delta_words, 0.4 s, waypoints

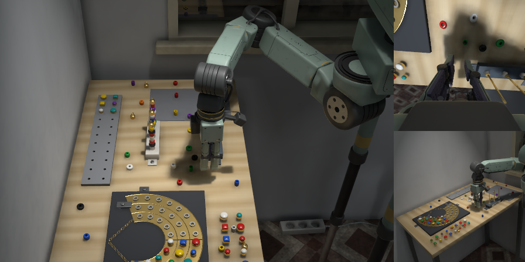R 45 881 919, 0 100 0, -10 0 99, 22. Camera 1731, 1 65 76, 100 -2 0

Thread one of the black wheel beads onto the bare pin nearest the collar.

R left 18 down 4 away 25 ccw 15
